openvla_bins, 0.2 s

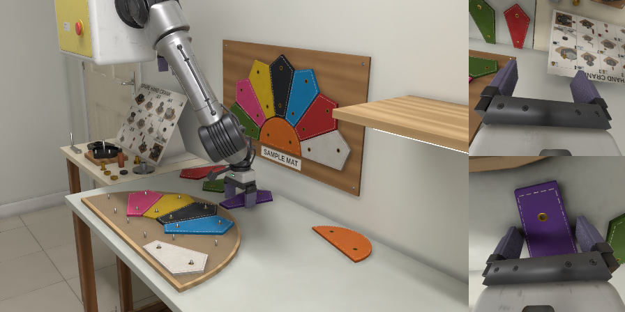R 18 138 1603, 0 95 30, -61 -24 76, 94. L -240 -323 1846, 0 95 31, -59 -25 77, 94. Base. Camera 639, 0 -95 -31

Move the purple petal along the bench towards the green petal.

128 127 128 128 128 128 255 128 128 128 128 128 128 255 128 128 128
